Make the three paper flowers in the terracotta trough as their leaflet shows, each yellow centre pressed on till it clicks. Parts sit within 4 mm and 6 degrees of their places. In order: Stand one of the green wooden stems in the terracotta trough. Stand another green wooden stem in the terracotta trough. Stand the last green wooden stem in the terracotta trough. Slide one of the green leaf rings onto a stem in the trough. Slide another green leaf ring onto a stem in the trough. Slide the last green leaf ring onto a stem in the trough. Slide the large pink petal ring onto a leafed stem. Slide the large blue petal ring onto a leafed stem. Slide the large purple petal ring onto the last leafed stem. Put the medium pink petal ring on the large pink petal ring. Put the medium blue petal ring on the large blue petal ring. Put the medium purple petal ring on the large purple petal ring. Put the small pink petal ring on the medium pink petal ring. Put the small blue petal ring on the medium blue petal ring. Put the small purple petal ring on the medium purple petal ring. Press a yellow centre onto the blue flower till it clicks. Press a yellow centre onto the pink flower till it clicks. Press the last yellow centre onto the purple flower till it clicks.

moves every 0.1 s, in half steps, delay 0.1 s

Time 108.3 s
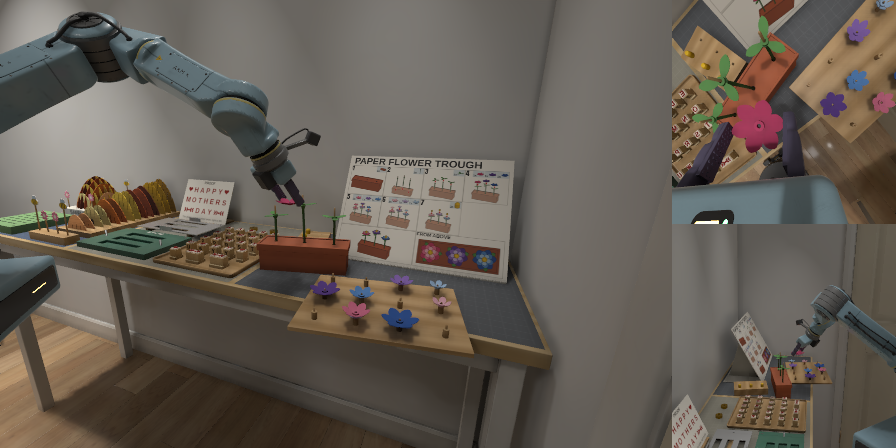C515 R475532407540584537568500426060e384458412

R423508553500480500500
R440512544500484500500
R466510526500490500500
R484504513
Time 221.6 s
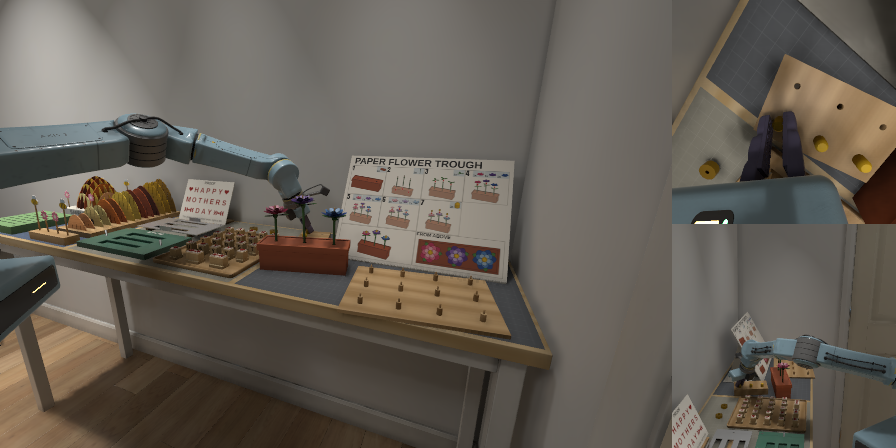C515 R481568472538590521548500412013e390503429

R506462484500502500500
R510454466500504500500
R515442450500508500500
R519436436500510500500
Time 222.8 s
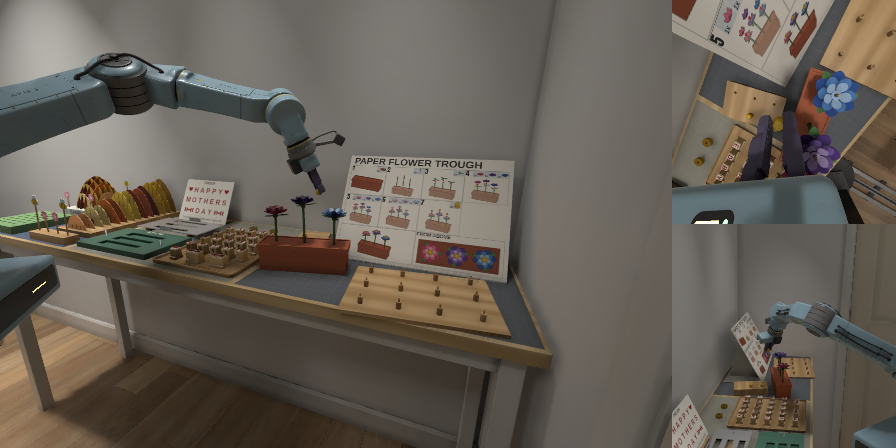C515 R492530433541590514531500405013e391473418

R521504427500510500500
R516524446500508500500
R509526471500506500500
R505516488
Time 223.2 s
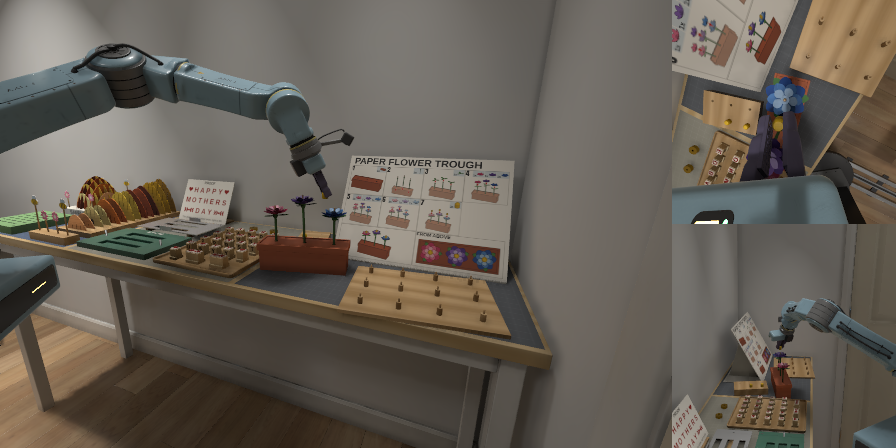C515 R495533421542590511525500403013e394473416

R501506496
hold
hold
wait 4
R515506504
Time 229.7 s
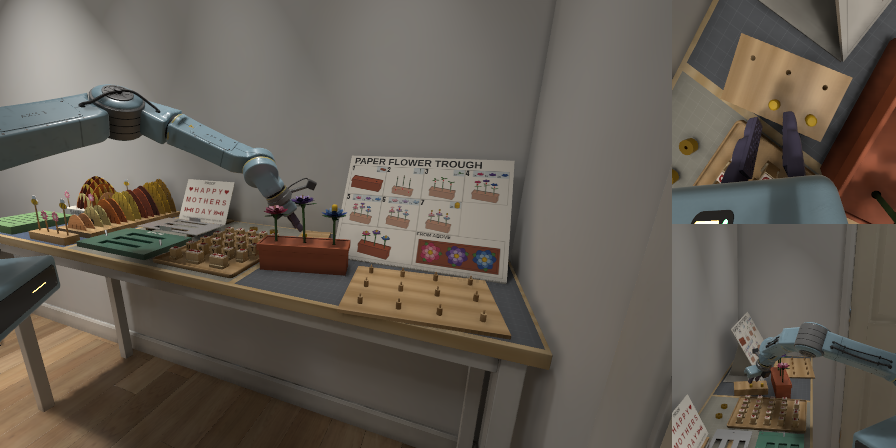C515 R476562456547585522544499410026e378488432

R518524512503498500500
R523532516
R514526517
R507514514
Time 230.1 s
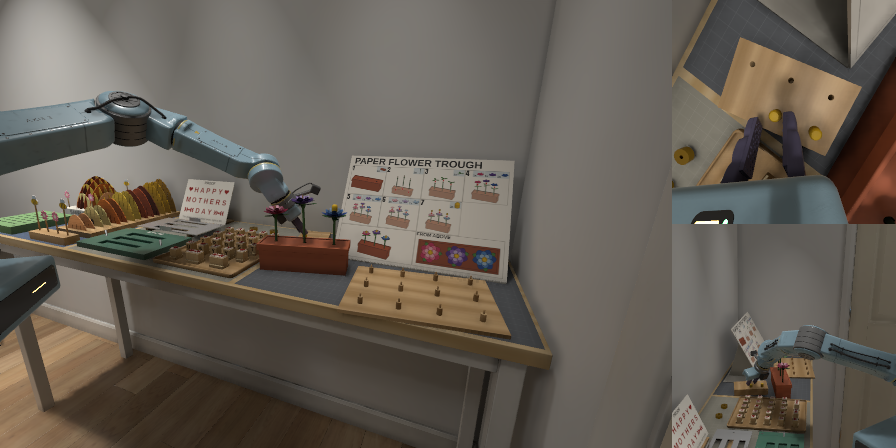C515 R479567459547585523544500410026e382494431

hold
hold
hold
R500500500500500500474
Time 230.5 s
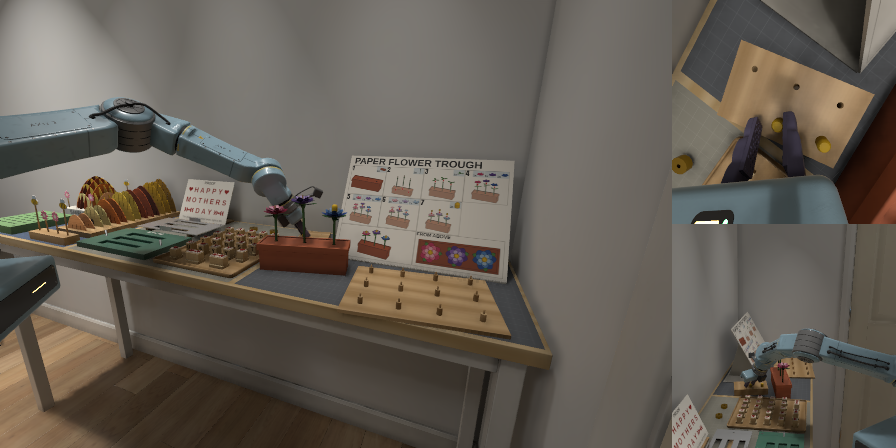C515 R480568460547585524544500410026e383495432

hold
hold
hold
hold
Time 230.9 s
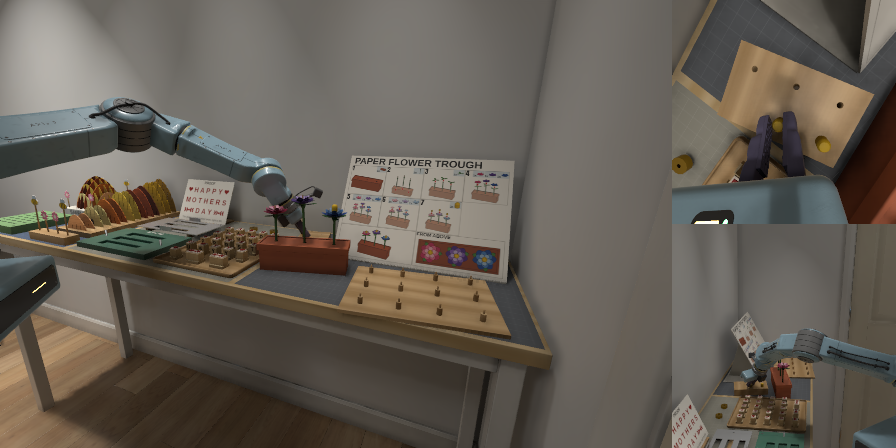C515 R480568460547585524544500410013e383495432

hold
hold
hold
R500488500
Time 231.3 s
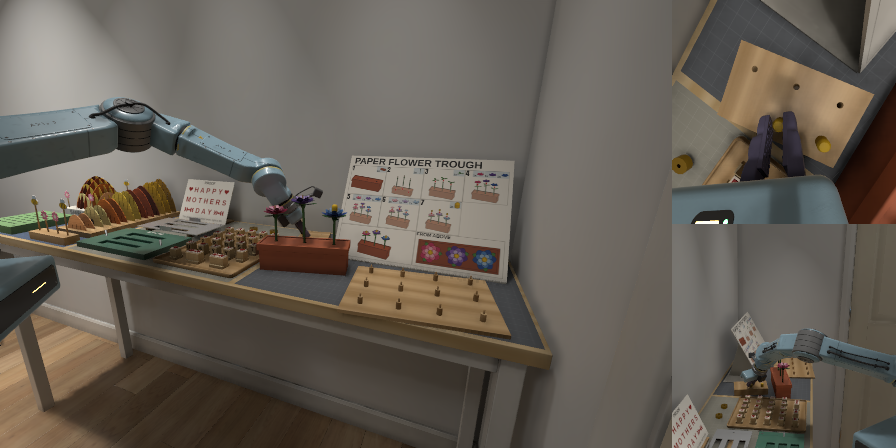C515 R480568460547585524544500410013e383495432

R498474499500498500500e492490501
R493460489500494500500e487472497
R487452479500492500500
R477438465500488500500
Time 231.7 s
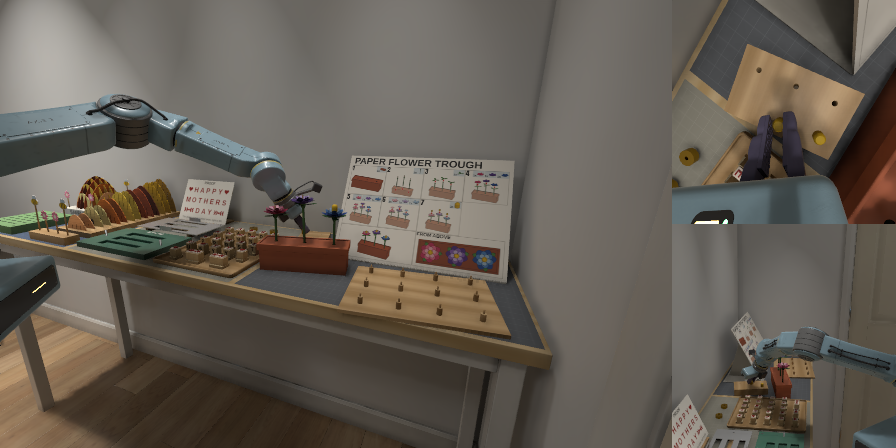C515 R479562459546585525547500412013e380488431

R470430455497486500500
R467424449497484500500
R467424449500484500500
R466424444500484500500
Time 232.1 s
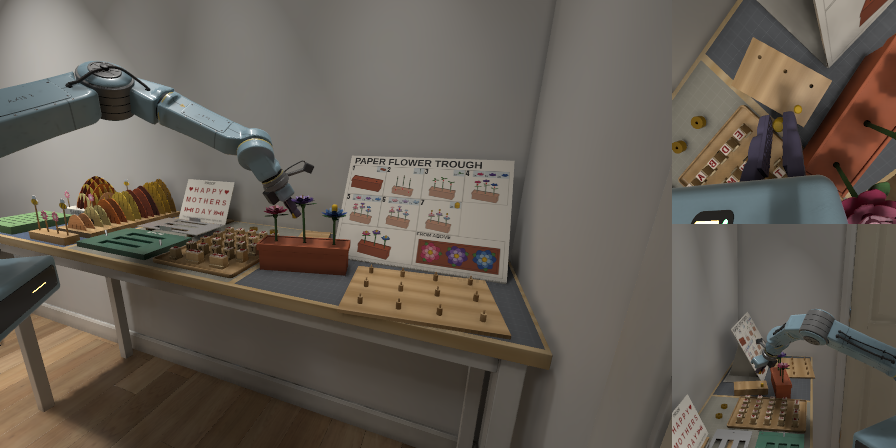C515 R472547449543585530556500417013e375470425

R467432439499484502500
R469448431497484500500e482436462
R473464423497482500500e491446461
R480484429500484500500e502460466
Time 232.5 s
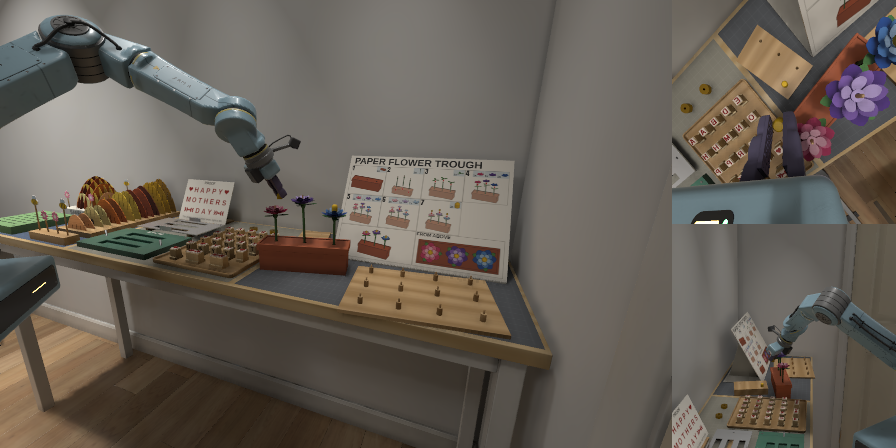C515 R464534435539585535566500425013e371456416

R489500441500488500500
R494508464499492502500
R497506482
hold
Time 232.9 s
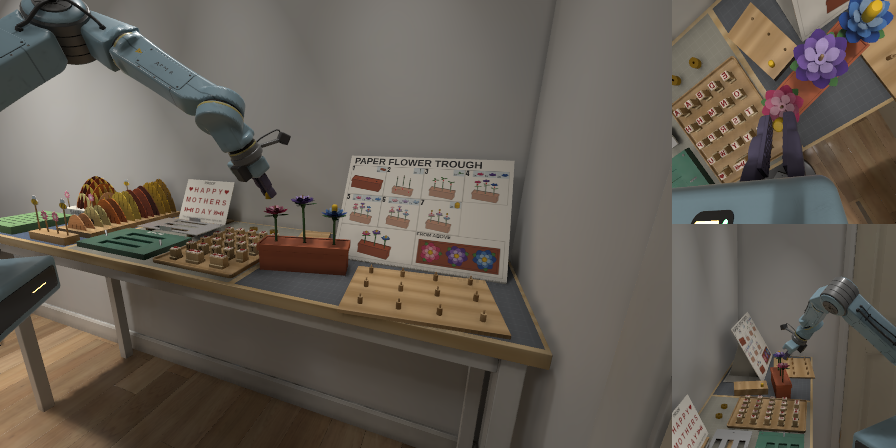C515 R462533425536585538572500431013e372452413

hold
R500500500
hold
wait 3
R511506512
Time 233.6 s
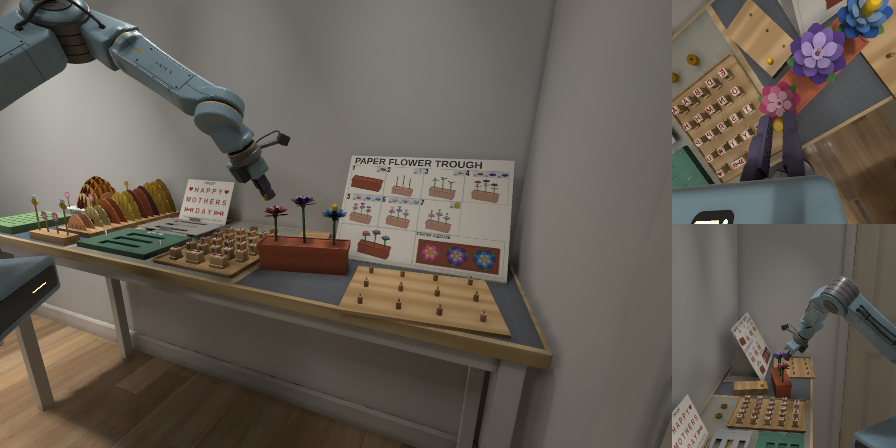C515 R462533424536585538572500431013e372452413

R521512522
R519514521
R510508513
R503506505
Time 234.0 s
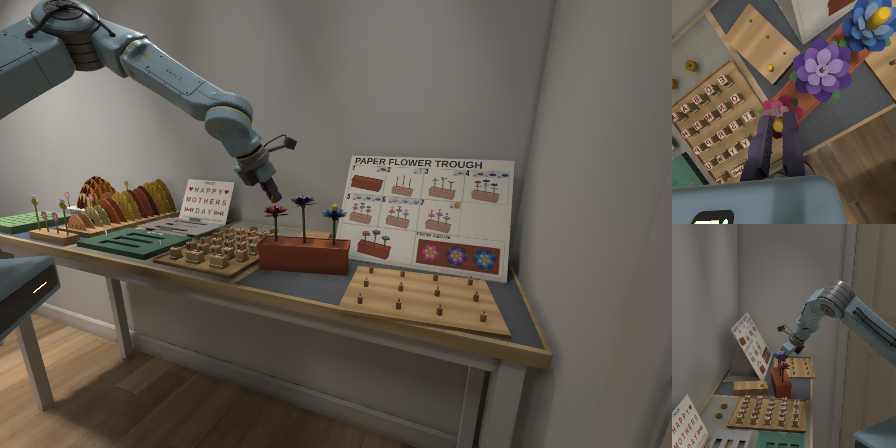C515 R465536428536585538572500431013e375455414

R500510500
R498512499
R500512500
R503512500
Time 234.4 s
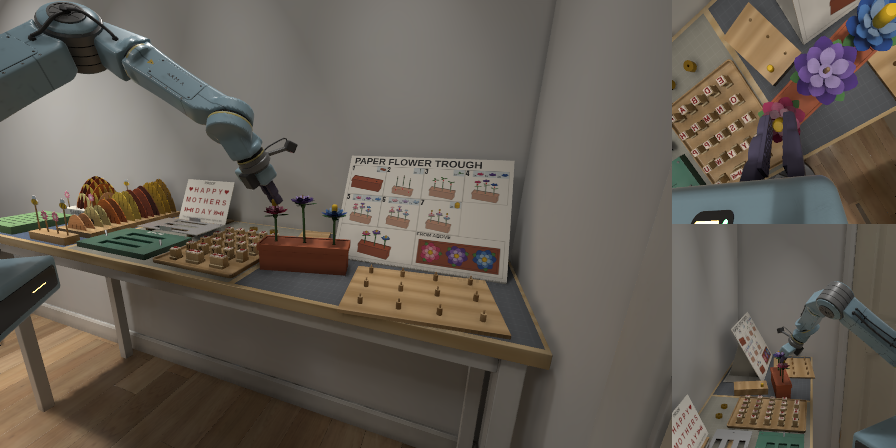C515 R465538428536585538572500431013e376456415

R501510498
R500508500
R500510500
R500512500
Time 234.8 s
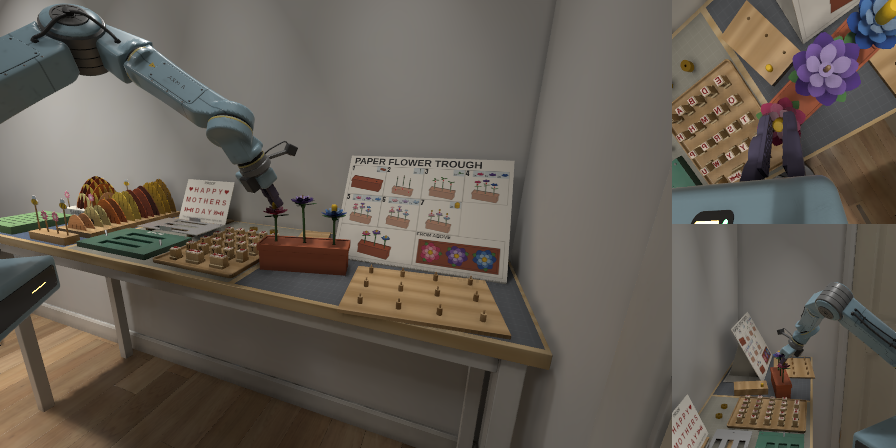C515 R466539428536585538572500431013e376457415

R499514502
R499518502
R499520502
hold
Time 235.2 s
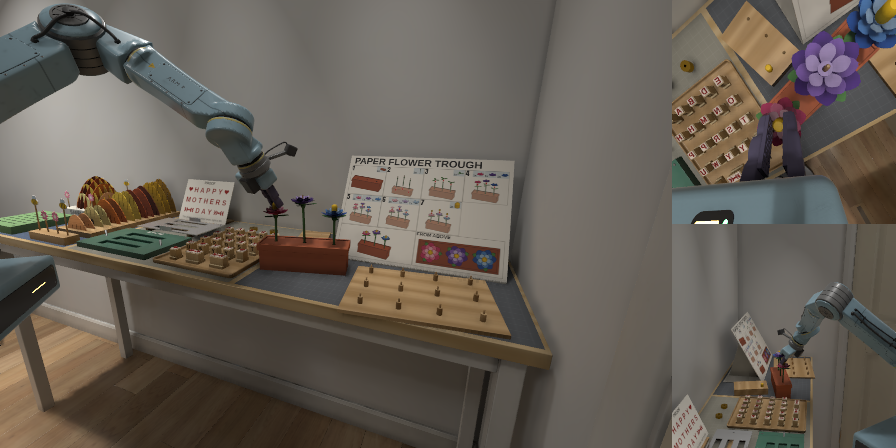C515 R466539428537585539572500431013e377457415

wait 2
R500514503
R500510503
R500504503
R500500503
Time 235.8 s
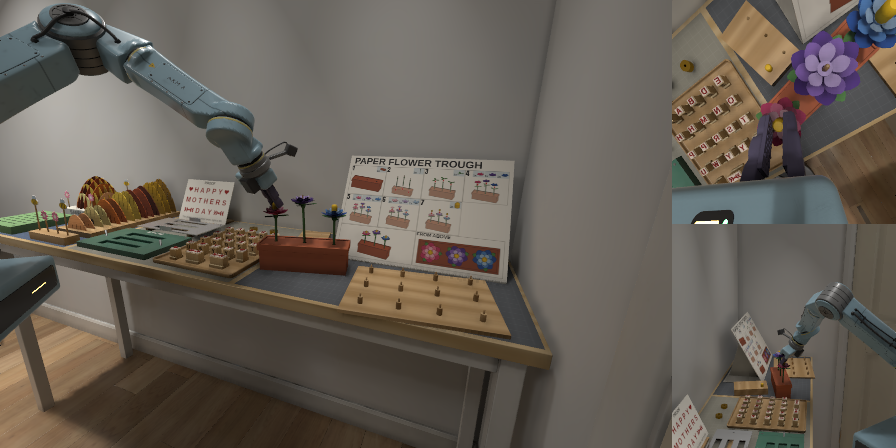C515 R466539428536585538572500431013e377457415

R499498502
hold
R500500500
hold
hold
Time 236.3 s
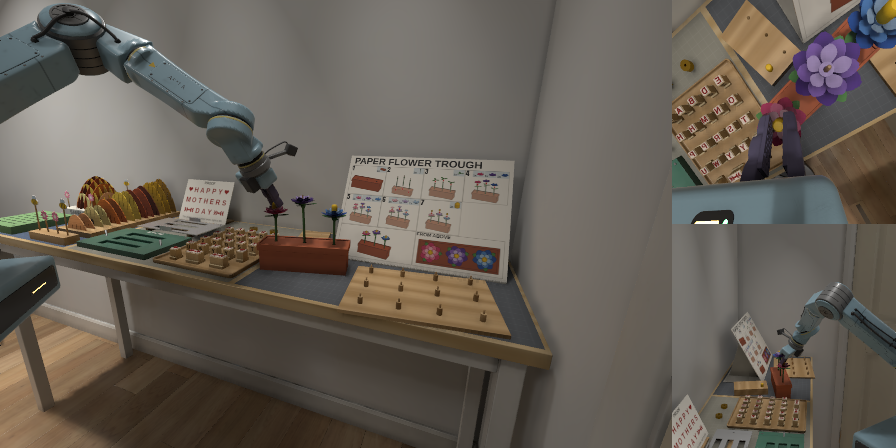C515 R465539428536585538572500431013e376457415

hold
R500500500500500500510
R500500500500500500505
hold
hold
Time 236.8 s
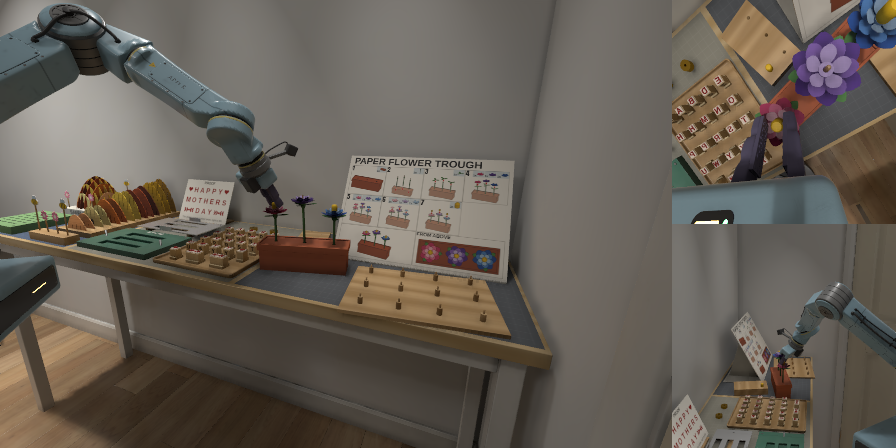C515 R465539428536585538572500431018e376457415

R500494500
R503486497499504502500
R503472497499510502500
R501454498499516504500
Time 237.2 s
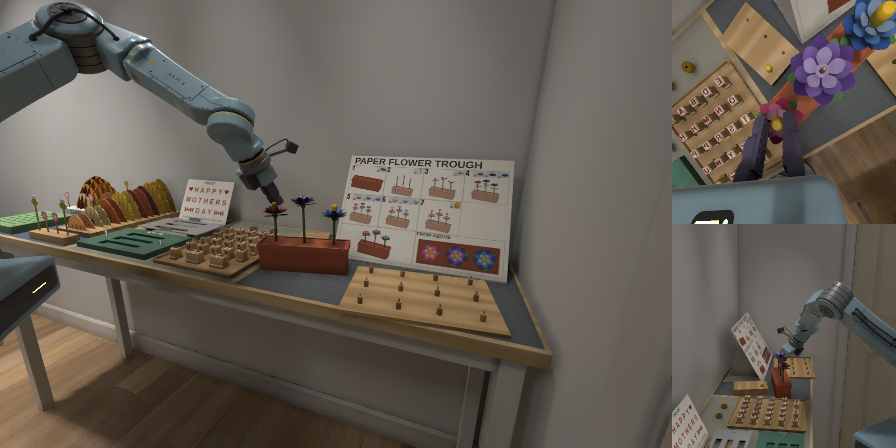C515 R466536428536586536570500428018e375455414

R502440501498522506500e475488502
R505434509498528509500
R509446533497530510500
R519468559497532510500
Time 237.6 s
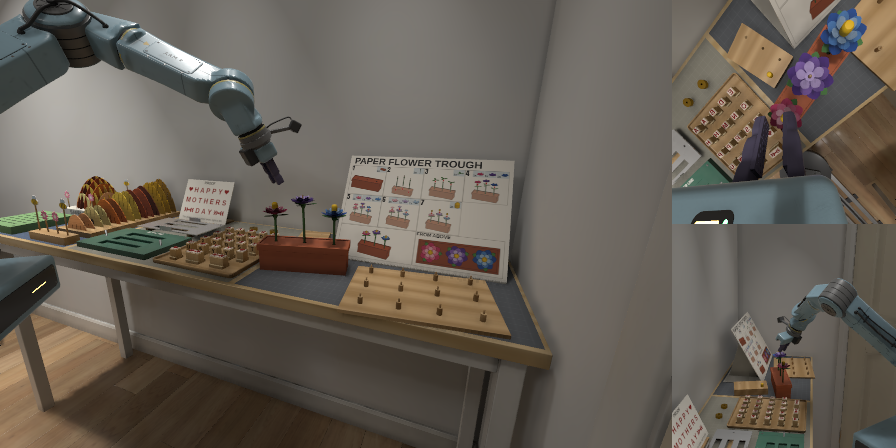C515 R467523430537589527555503416018e371454415

R523496573497532510500
R522518565497532510500
R517542548497534510500
R510566535497534510500
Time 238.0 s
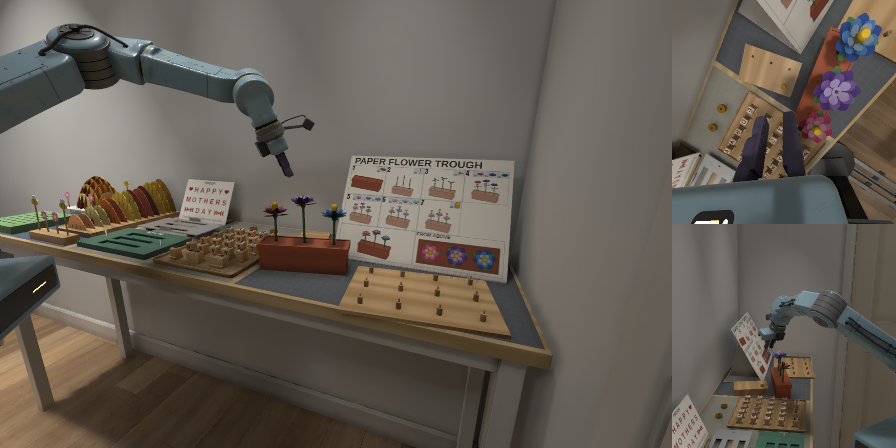C515 R472526444535592515532503405018e375466422

R505586522497532510500
R502598507497532510500
R500602500498532512500
R498600499498532512500
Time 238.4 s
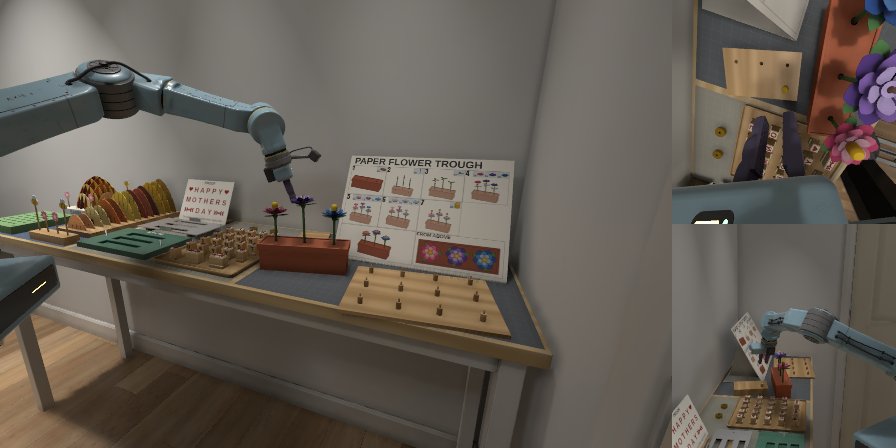C515 R472546446530595504508502400018e380480428

R498588499498528509500
R498572496498522506500
R498546499499514504500
R498524499
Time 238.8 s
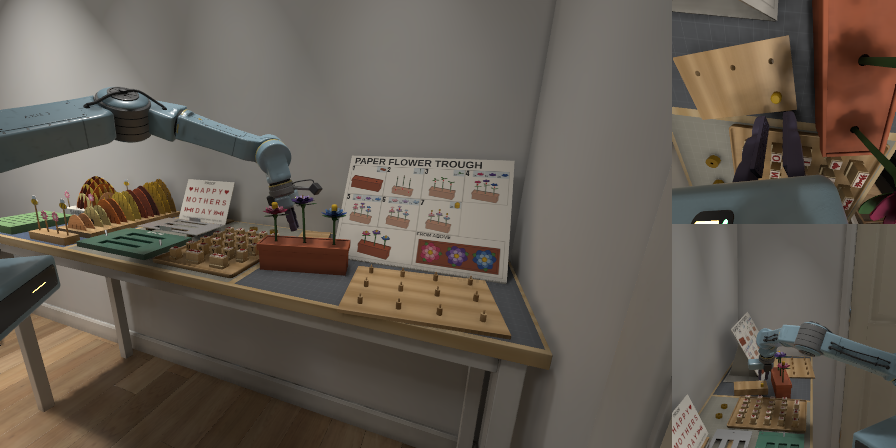C515 R472561446525597498490500400018e383491430

R500510500500502500500
hold
hold
hold
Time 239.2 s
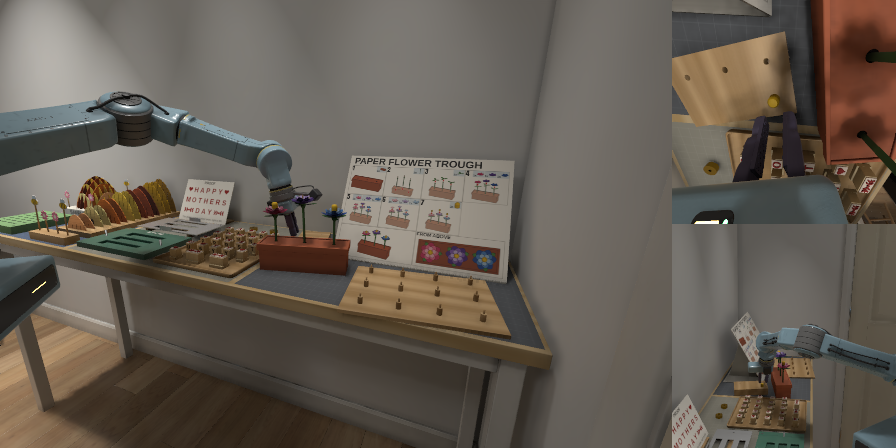C515 R472563446525597498490500401018e383492430

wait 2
R500500500499500502508
hold
R500500500500500500500
hold
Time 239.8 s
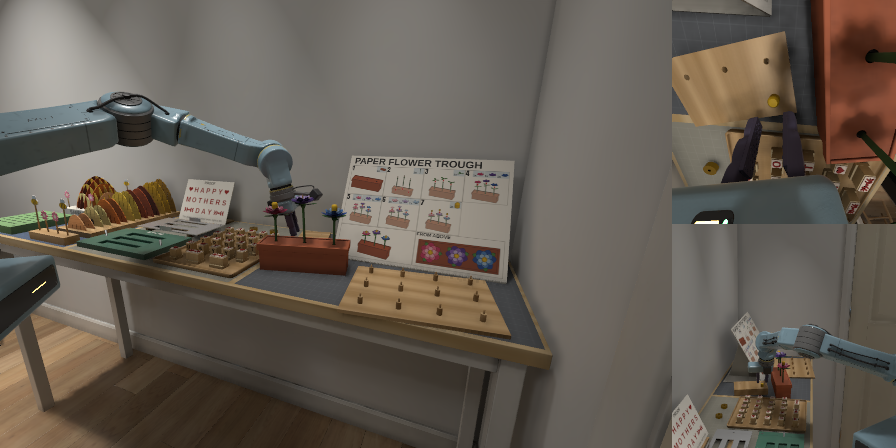C515 R472563446525597497490500401026e384492430

R507508501
R521524499
R527532499500502503500
R522526502
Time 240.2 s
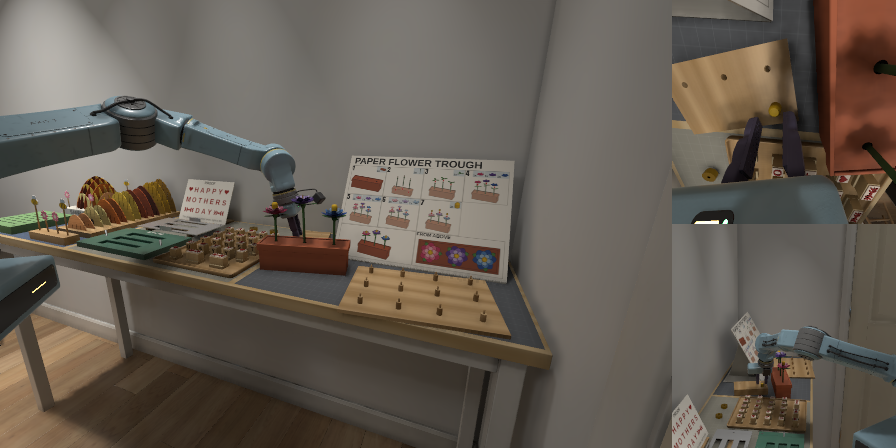C515 R476567446524597497489500401026e388495429

R512514505500500500500
hold
hold
R500500500
hold
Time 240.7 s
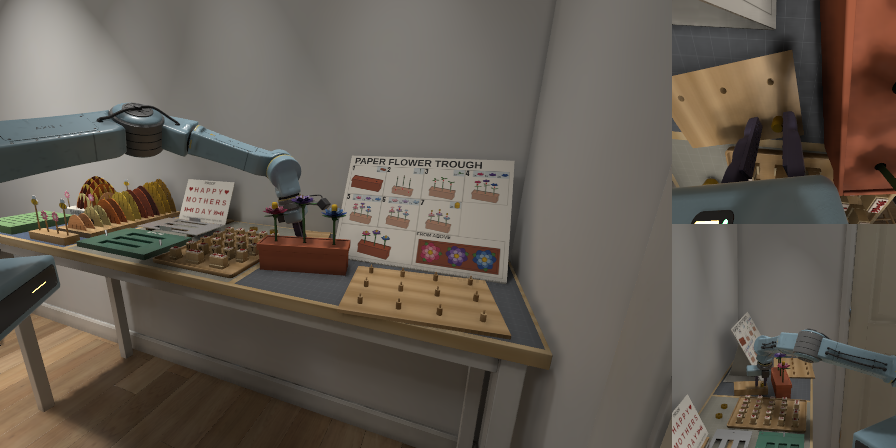C515 R477569447524597497489500401026e390497429

R500500500500500500474
R500500500
hold
hold
hold
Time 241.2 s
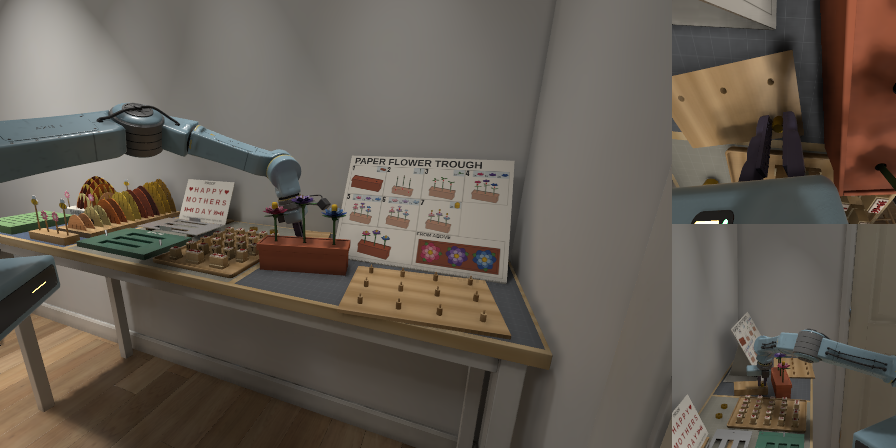C515 R477569447524597497489500401013e390497429

hold
hold
hold
R500488500
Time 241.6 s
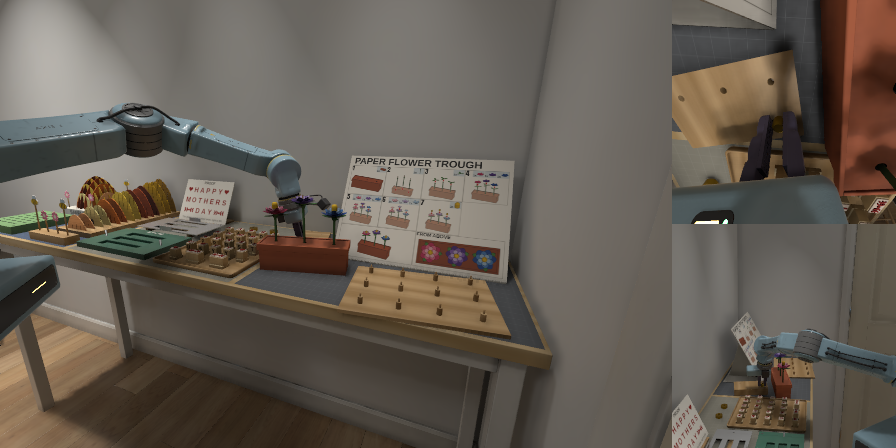C515 R477569447524597497489500401013e390497429

R500476500500498500500
R500464500500490500500
R501458498500480500500e491474495
R501446496500472500500
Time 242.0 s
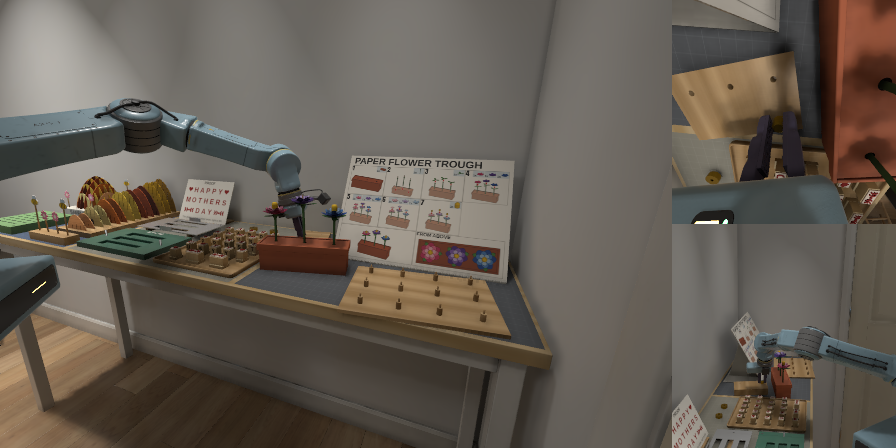C515 R477563447524597498494500400013e389493428

R501436496500466500500
R501434496500464500500
R500434497500462500500
R500434497498462499500
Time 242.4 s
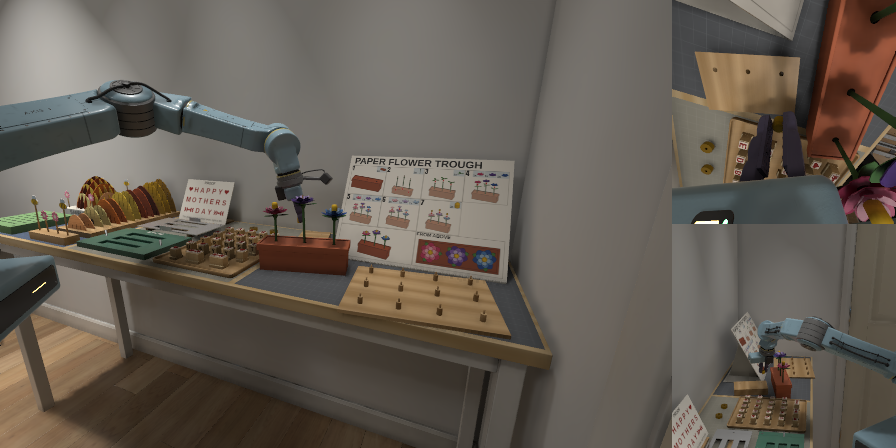C515 R477550446524597505520500402013e388482425

R502432494498464499500
R502436491500464500500
R502442488500464500500
R501452483500464500500
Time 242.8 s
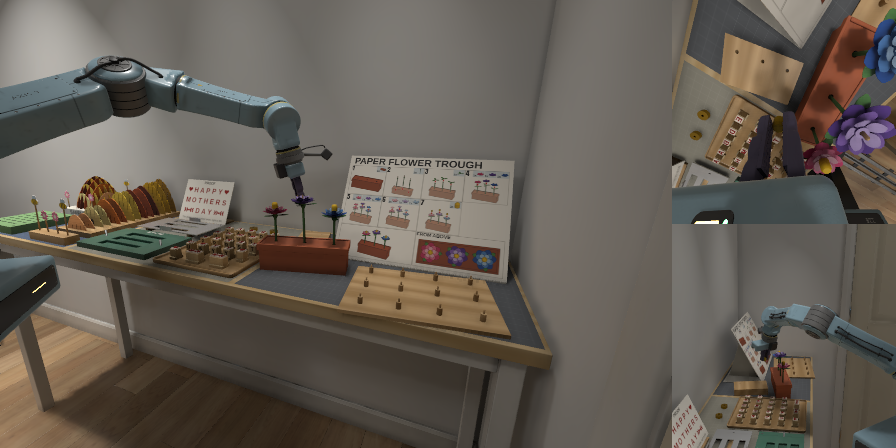C515 R478535444522597511547500412013e389473419

R502458478500464500500
R504468470500464500500
R505476465500462500500
R506486458500464500500
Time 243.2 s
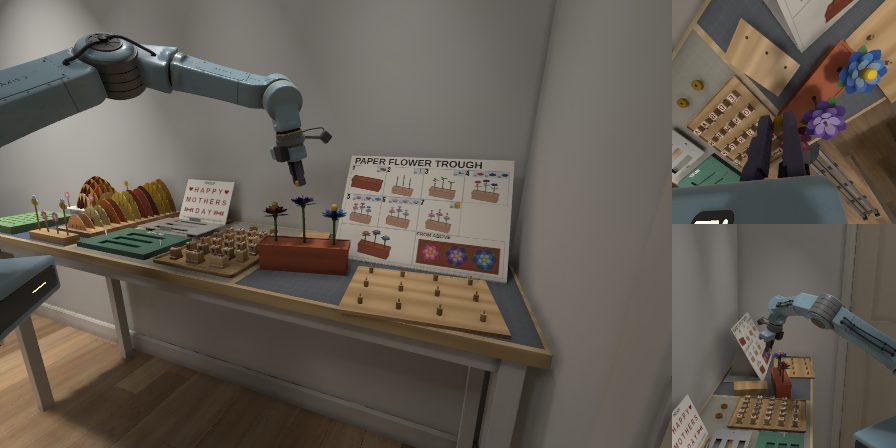C515 R478527439518597517569500428013e391466414

R508492452500464500500
R506500448500464500500
R506506448500466500500
R506506458500474500500
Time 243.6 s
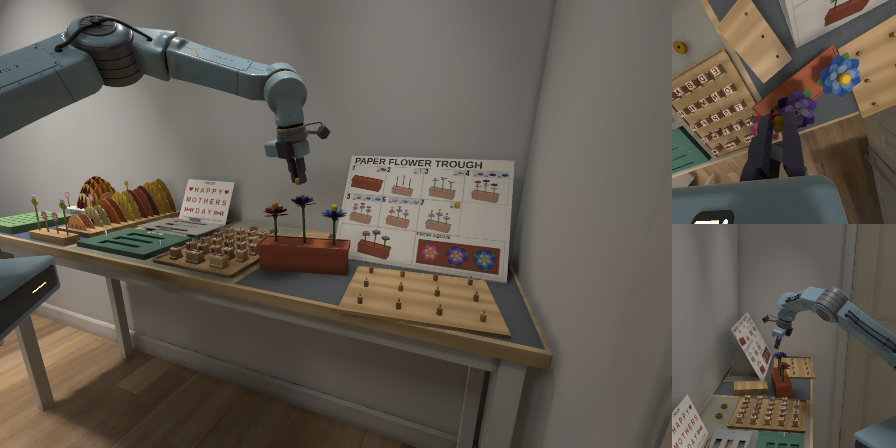C515 R479526428513597522586500449013e394461407

R504506470500482500500
R503506484e503504500
R501502493498498499500
hold
